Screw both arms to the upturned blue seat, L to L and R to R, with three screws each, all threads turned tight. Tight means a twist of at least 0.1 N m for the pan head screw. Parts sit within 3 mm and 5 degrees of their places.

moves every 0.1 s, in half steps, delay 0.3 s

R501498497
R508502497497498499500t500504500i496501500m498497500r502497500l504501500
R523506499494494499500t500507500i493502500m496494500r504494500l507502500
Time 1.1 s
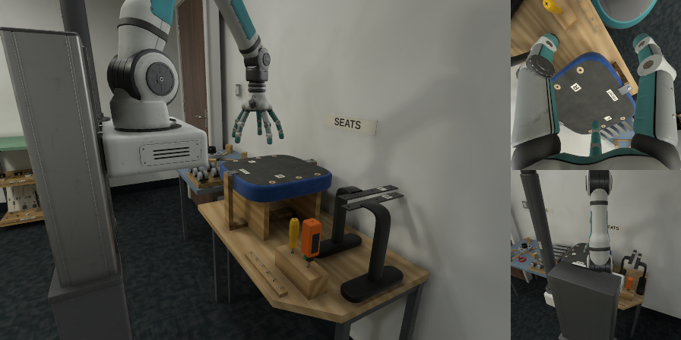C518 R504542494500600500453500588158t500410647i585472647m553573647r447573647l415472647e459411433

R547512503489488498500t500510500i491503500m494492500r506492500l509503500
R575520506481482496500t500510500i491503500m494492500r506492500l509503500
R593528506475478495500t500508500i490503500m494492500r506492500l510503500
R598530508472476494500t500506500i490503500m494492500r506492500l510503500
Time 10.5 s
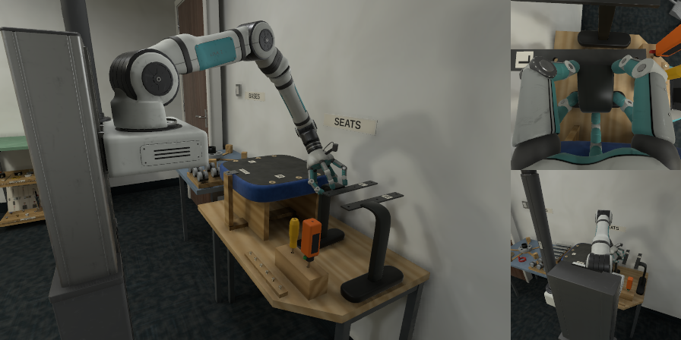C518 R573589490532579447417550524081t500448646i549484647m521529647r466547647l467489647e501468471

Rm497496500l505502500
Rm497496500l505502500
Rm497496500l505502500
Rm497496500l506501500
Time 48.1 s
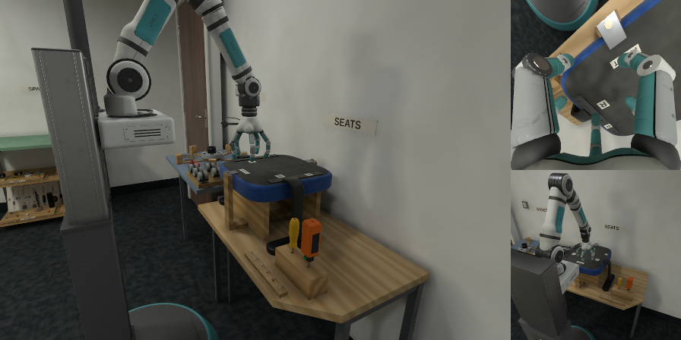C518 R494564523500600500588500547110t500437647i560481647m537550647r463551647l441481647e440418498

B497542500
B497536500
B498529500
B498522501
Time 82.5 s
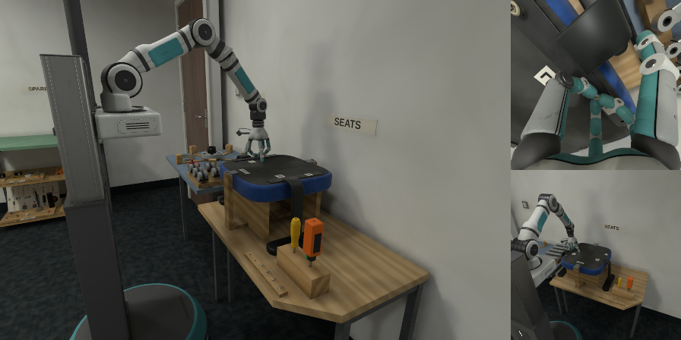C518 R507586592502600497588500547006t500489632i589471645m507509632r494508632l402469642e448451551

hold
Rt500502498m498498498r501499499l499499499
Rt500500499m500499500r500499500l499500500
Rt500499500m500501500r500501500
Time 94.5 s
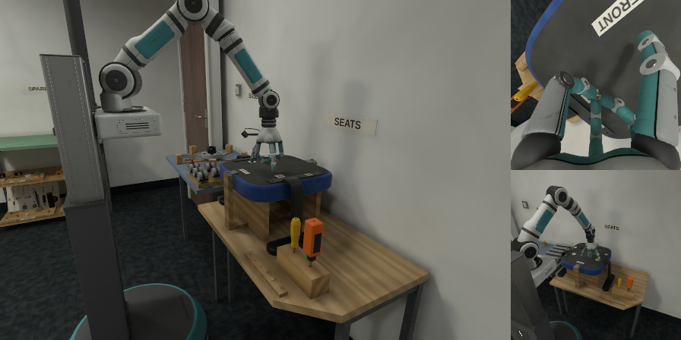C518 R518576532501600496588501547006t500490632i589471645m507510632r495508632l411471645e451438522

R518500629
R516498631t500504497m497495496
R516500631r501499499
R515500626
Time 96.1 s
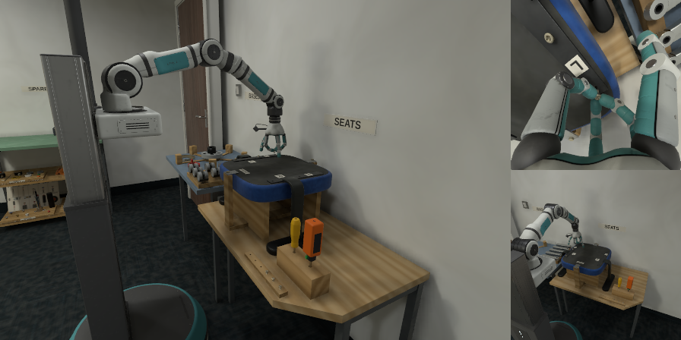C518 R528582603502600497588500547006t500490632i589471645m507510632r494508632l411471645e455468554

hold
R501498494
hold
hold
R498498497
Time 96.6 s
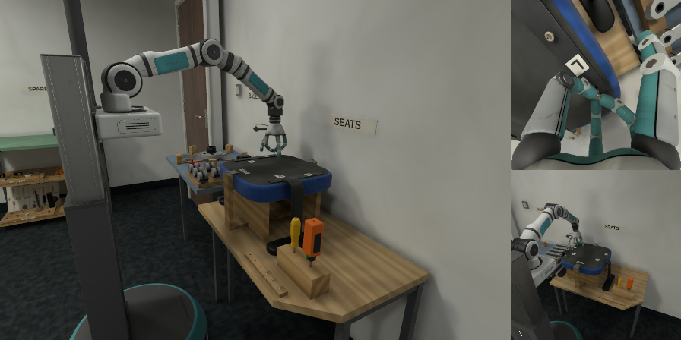C518 R529582603502600497588500547006t500490632i589471645m507510632r494508632l411471645e455468554

R498500497
R498502497
R498506497
R498506497
R498506497
R501504497
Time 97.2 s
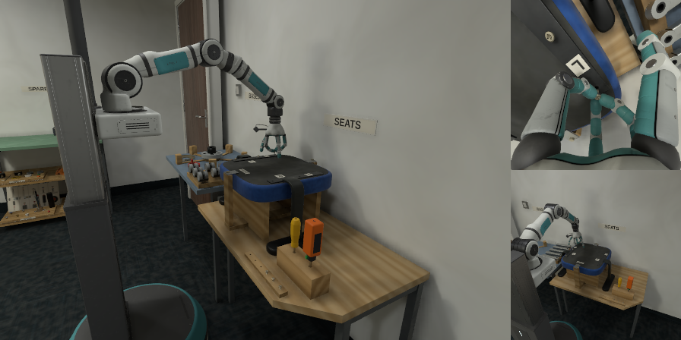C518 R529582603502600497588500547006t500490632i589471645m507510632r494508632l411471645e455468554

R501502497
R501500497
Rt501505496m497494495l500500501
R498498497
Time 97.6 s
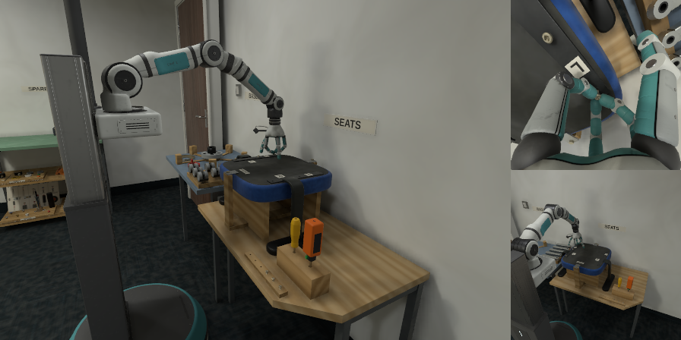C518 R529584602502600497588500547006t500490632i589471645m507510632r494508632l411471645e455469554

hold
hold
hold
R497500499
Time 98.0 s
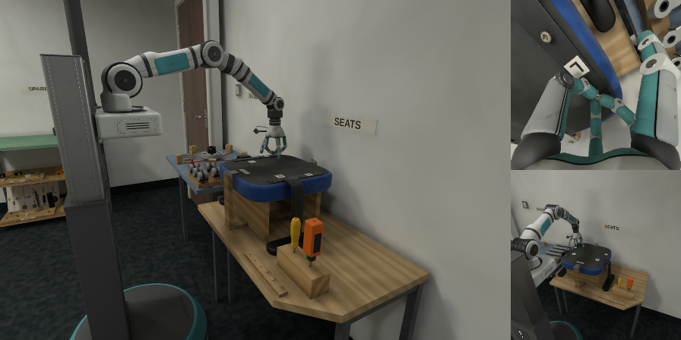C518 R529584602502600497588500547006t500490632i589471645m507510632r494508632l410471645e455470554

R494500499
R496502498
R499502498
R501504497
hold
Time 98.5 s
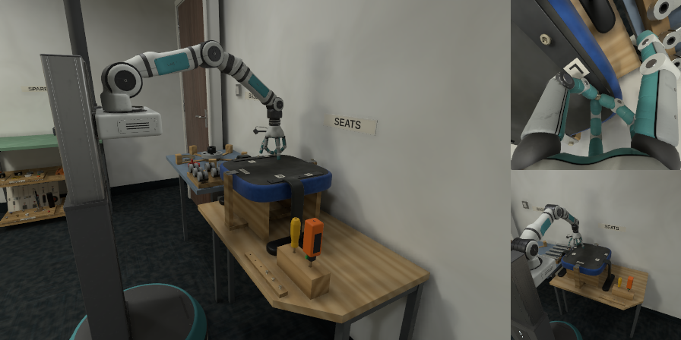C518 R528585603502600497588500547006t500490632i589471645m507510632r494508632l411471645e455469554

R498500497
hold
hold
Rt500504498m498496497r500499500
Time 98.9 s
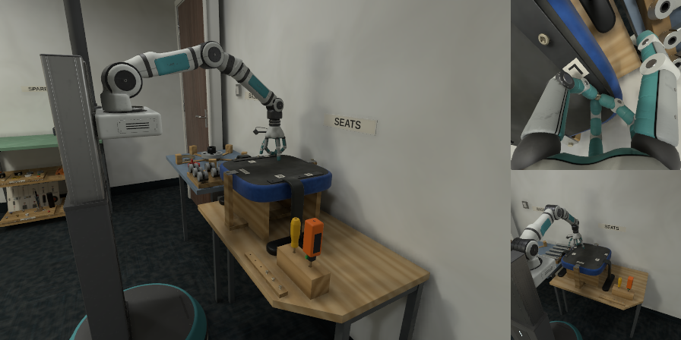C518 R528586603502600496588500547006t500490632i589471645m507510632r494508632l411471645e455470554

Rt500501499m499498499
Rt500499500m500501500r500501500
hold
Rt500499499m501501499r499501499
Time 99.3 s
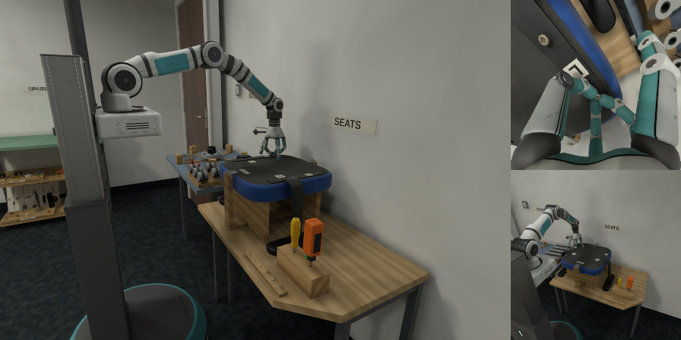C518 R528586603502600496588500547006t500490632i589471645m507510632r494508632l410471645e455470554

Rr499501499
Rt500497500m502502500r498503500
Rt500496500m502502500r498503500
Rt500497500
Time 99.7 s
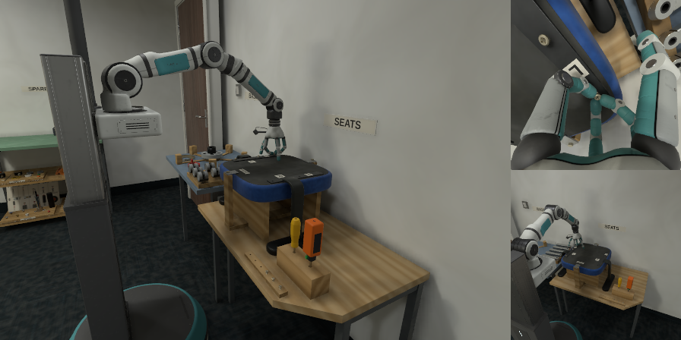C518 R528586603502600496588500547009t500488632i589471645m508512632r493509632l410471645e455470555

Rm501500500
Rm499500500
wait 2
R499486498
R499470496
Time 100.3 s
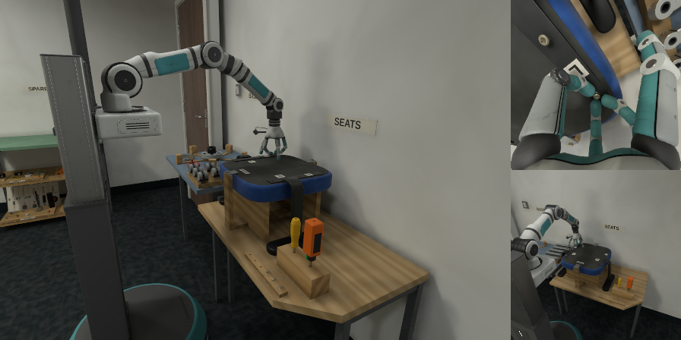C518 R528586603502600496588500547016t500484632i589471645m509514632r491512632l410471645e455470555

R498456487t500499500i506498497m501500500r499501500l495498497
R497454473i512496493m501500501r499502501l487496492
R495468448t500499501i513495492l484495490
R492484422i513496491l487496491
R489494392i510497493l489496491
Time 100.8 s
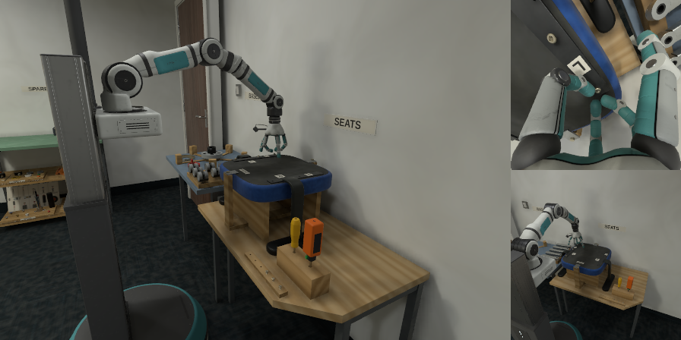C518 R528581602502600496588500547016t500484632i590471644m509514632r491512632l410471645e454466553

R487494375i507497494l492497493
R485496367i506498496
R485496367i504498496
R486498366i503499498
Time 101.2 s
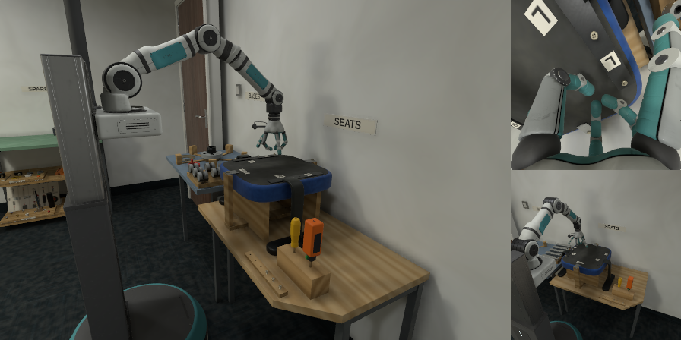C518 R526577587502600497588500547018t500483633i606466635m510514632r490514632l393465634e453455546

R486498366
R486498366
R487496367
R486496368
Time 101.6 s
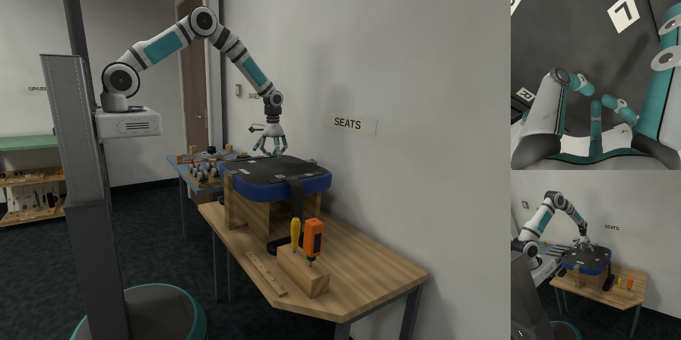C518 R523576558502600497588500547018t500483633i612463630m510514632r490514632l388463630e452444532

R486498368
R485498367500500500500
R485498367
R486496368
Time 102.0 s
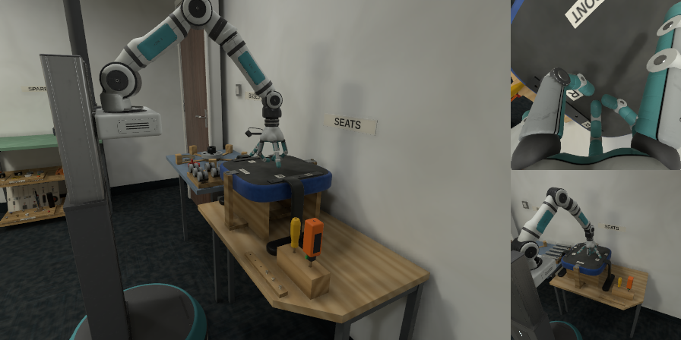C518 R520576530502600497588500547018t500483633i613463629m510514632r490514632l388463630e452438518

R486496368
R486498368
R486498368
R486498368
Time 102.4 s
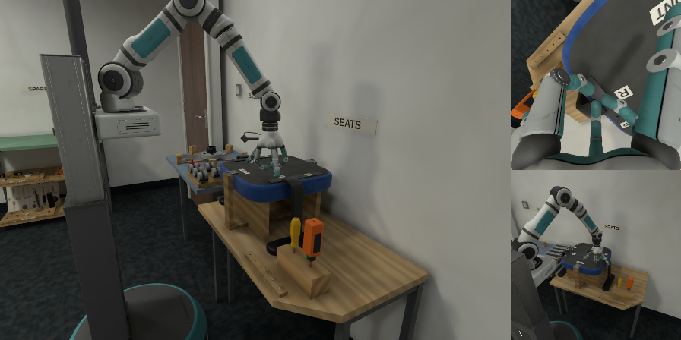C518 R517576502502600498588499547018t500483633i613463629m510514632r490514632l388463630e450435504

R484498369
R485504374
R486512380
R489532402
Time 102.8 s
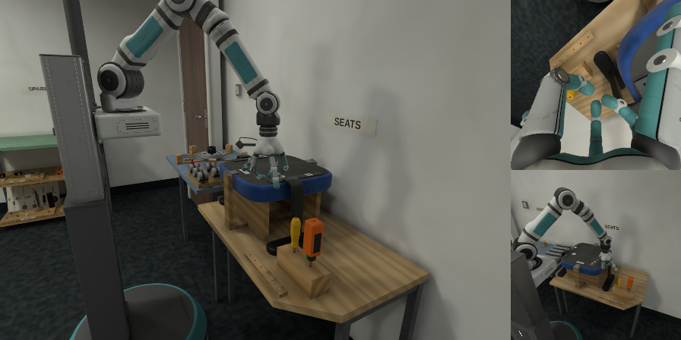C518 R514576473502600498588499547018t500483633i613463629m510514632r490514632l388463630e449435490

R491554424
R494582454498500501500
R495604474
R497622492
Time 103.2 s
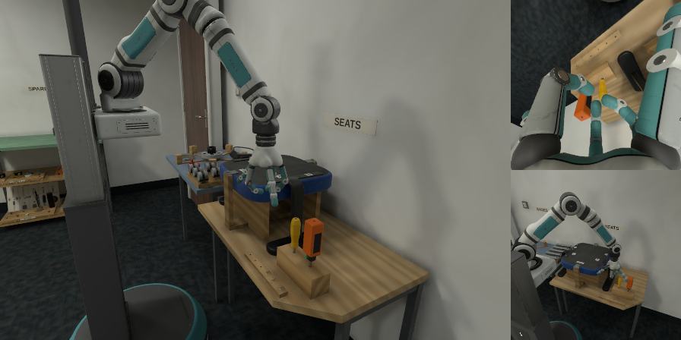C518 R511579448502600498588499547018t500483633i613463629m510514632r490514632l388463630e449440477

R499626498
R501622504
R504614507
R508604509
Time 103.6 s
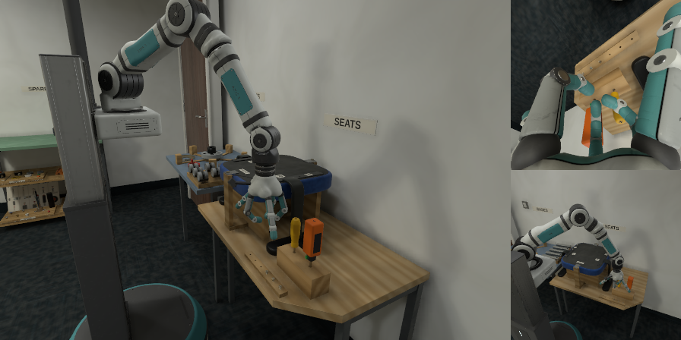C518 R511601441501600498588500547018t500483633i613463629m510514632r490514632l388463630e456456470

R510590508
R509566506
R505540504
R501516502
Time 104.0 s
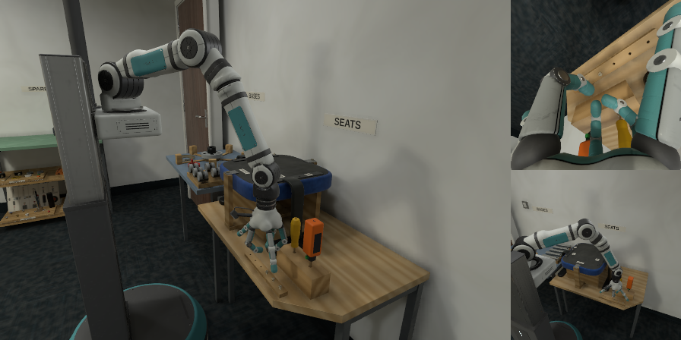C518 R512629442500600498588501547018t500483633i613463629m510514632r490514632l388463630e464481467

hold
hold
hold
R498498501
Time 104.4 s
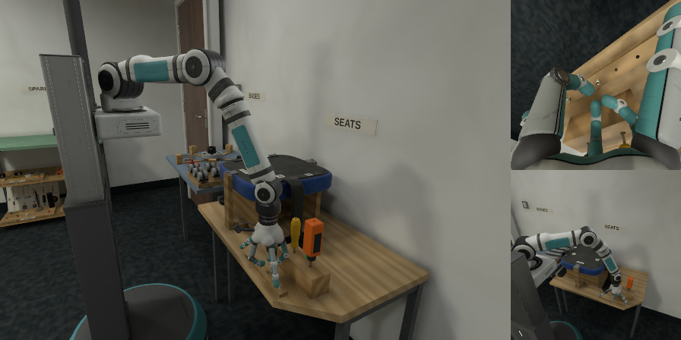C518 R514636442501600497588500547018t500483633i613463629m510514632r490514632l388463630e465487467

hold
R498498504
R496498505
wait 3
R498506501
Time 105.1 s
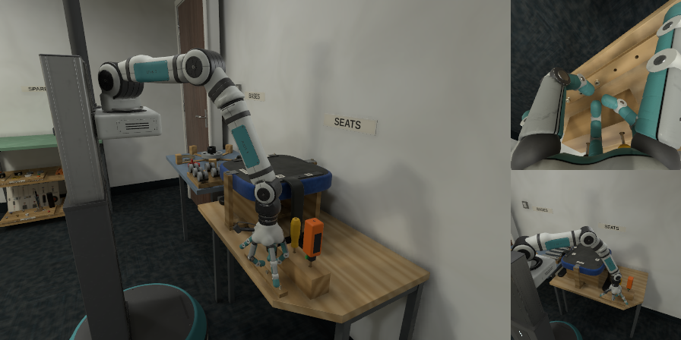C518 R513637443501600497588500547018t500483633i613463629m510514632r490514632l388463630e465487468

R498514501
R498528501
R497534499
R497530499
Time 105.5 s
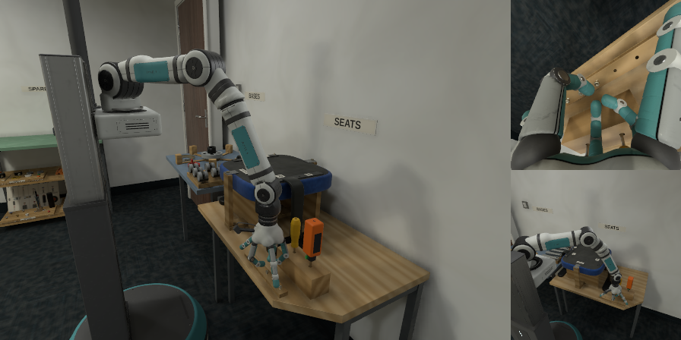C518 R514638443501600497588500547018t500483633i613463629m510514632r490514632l388463630e465487468

R498520501
R497516502
R498512501
hold
